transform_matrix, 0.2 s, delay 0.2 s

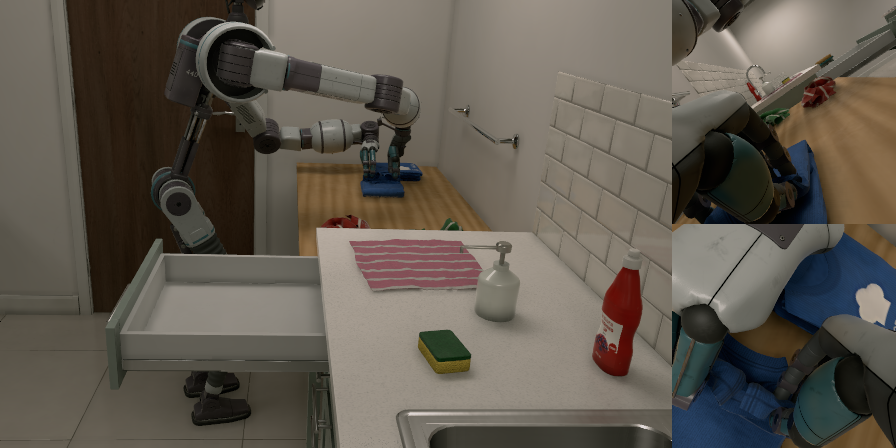R 759 80 853, -17 -47 -86, 31 81 -50, 4, tips 22 47 152, 30 71 154, 6 71 153. L 656 118 854, -17 -50 -85, 29 80 -53, 3, tips 22 -49 151, 30 -72 154, 6 -72 153. Base. Camera -420 -2109 1503, 37 87 -33, 93 -38 5
right matrix: -0.936 0.306 -0.172 0.759 0.351 0.809 -0.472 0.080 -0.005 -0.502 -0.865 0.853; gripper: 0.004; thumb: 0.022 0.047 0.152; index: 0.030 0.071 0.154; middle: 0.006 0.071 0.153
left matrix: -0.942 0.287 -0.174 0.656 0.336 0.798 -0.500 0.118 -0.005 -0.529 -0.848 0.854; gripper: 0.003; thumb: 0.022 -0.049 0.151; index: 0.030 -0.072 0.154; middle: 0.006 -0.072 0.153
base: 0.000 0.000 0.000

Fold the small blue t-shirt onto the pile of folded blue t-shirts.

right matrix: -0.936 0.306 -0.172 0.759 0.351 0.809 -0.472 0.080 -0.005 -0.502 -0.865 0.854; gripper: 0.012; thumb: 0.021 0.040 0.154; index: 0.030 0.076 0.155; middle: 0.006 0.076 0.154
left matrix: -0.942 0.287 -0.173 0.656 0.336 0.798 -0.500 0.120 -0.005 -0.529 -0.848 0.855; gripper: 0.002; thumb: 0.022 -0.048 0.152; index: 0.030 -0.071 0.153; middle: 0.006 -0.073 0.153
